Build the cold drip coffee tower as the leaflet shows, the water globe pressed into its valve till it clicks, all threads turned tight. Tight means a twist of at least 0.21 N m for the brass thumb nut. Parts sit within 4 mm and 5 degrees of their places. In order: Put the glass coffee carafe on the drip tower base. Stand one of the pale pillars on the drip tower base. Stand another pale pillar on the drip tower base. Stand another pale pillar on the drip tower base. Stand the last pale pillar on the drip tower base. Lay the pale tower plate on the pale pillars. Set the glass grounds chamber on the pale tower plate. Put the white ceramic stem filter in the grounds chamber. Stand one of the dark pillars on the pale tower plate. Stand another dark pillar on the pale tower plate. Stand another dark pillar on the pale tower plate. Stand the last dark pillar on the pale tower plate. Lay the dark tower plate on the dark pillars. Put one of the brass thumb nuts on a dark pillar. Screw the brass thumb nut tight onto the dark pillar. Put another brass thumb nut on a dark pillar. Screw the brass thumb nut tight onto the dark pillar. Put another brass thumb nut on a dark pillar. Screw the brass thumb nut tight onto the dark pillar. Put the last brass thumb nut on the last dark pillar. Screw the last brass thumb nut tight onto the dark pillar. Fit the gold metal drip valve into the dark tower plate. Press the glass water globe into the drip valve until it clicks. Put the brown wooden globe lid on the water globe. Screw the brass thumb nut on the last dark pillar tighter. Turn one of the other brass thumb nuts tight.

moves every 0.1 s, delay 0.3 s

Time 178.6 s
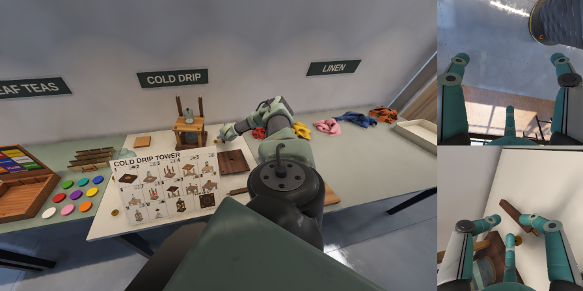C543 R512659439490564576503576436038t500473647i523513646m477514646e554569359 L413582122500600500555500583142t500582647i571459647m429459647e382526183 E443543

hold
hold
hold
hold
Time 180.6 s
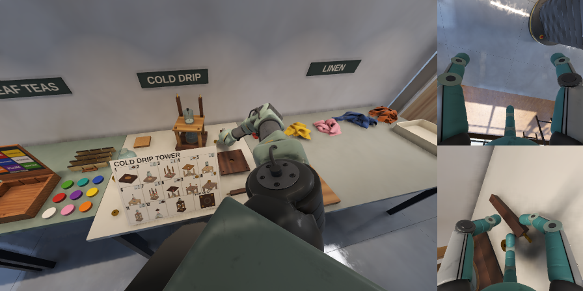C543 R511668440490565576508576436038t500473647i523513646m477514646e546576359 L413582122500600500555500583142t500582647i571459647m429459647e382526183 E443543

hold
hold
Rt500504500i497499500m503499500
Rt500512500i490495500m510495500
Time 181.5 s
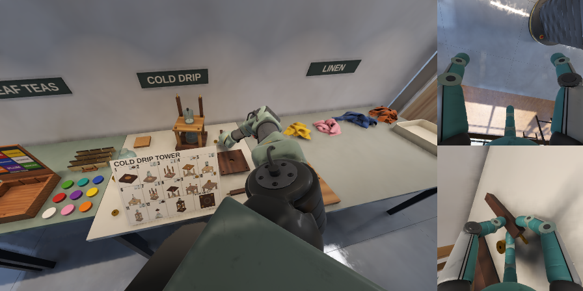C543 R511671440490565576508576436021t500484647i517510647m483510647e545579359 L413582122500600500555500583142t500582647i571459647m429459647e382526183 E443543

Rt500511495i485492492m515492492
hold
Rt500506497
Rm514494493
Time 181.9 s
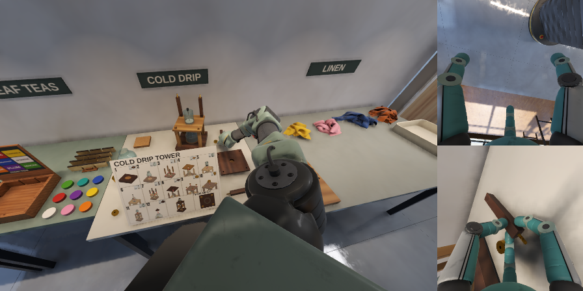C543 R511671440490565576508576436016t500487644i516508646m484508646e545579359 L413582122500600500555500583142t500582647i571459647m429459647e382526183 E443543

hold
Ri486495493m515495493
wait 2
R500495499
R500492499
R500485499
R500480499t500504498i485496492
R501473499
R500465498t500503499m516496492
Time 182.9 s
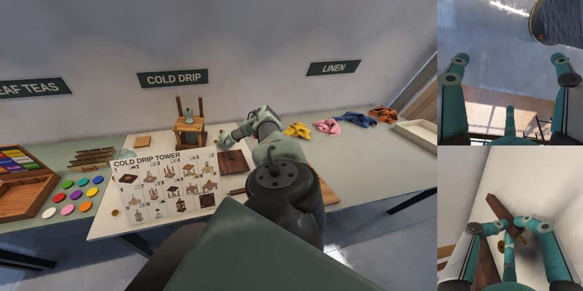C543 R511669440490564576508576436014t500489643i515507645m485507645e545578359 L413582122500600500555500583142t500582647i571459647m429459647e382526183 E443543

R491452495500502503500
R481439492499506507500
R472430490496514516500i485497493
R468426489493522524500m516497492
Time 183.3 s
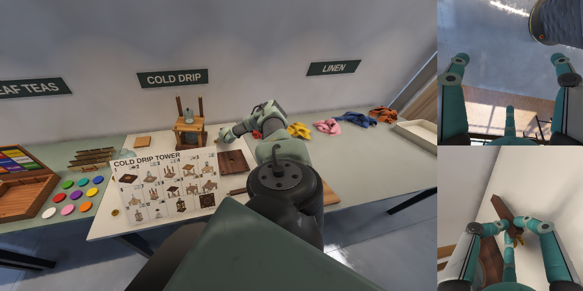C543 R511661440490565576508576436013t500490643i515507645m484507645e549573359 L413582122500600500555500583142t500582647i571459647m429459647e382526183 E443543

R466426488490530531500
R466427488489534534500t500502499i484497492m517497492
R467430488489537535500e493482504
R467433488489539535500e486482505
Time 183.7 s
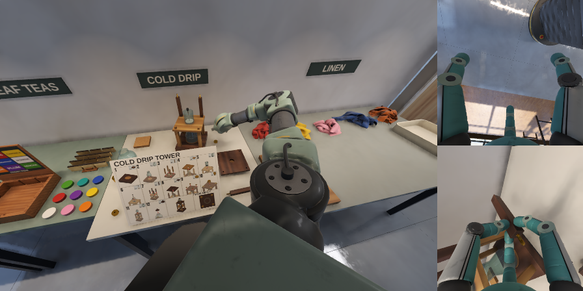C543 R502639437491566574483573433013t500490643i515507645m485507645e556564358 L413582122500600500555500583142t500582647i571459647m429459647e382526184 E443543

R468436488490540535500e480483505
R468439488490540535500e475484507
R470442488490541534500e472482507
R470444489490542533500t500501499m517497492
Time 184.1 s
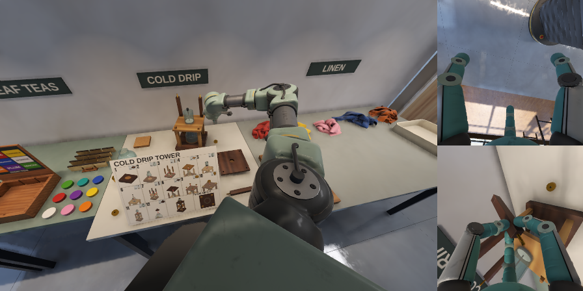C543 R491617434494572569432548444013t500490643i515507645m485507645e556558359 L413582122500600500555500583142t500582647i571459647m429459647e382526184 E443543

R470446489491543532500t500501500
R470448489491544531500
R470450489492545531500
R470452489492545530500
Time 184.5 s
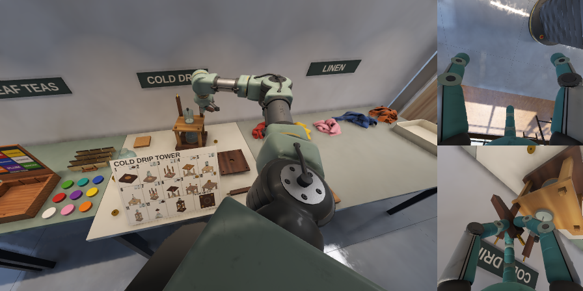C543 R481599430496577563403511480013t500490643i515507645m485507645e548552361 L413582122500600500555500583142t500582647i571459647m429459647e382526184 E443543

R470453489492546529500i483498492
R470455489493546528500
R469457488493547527500t500501500m517498492
R469460488494547526500e452470492
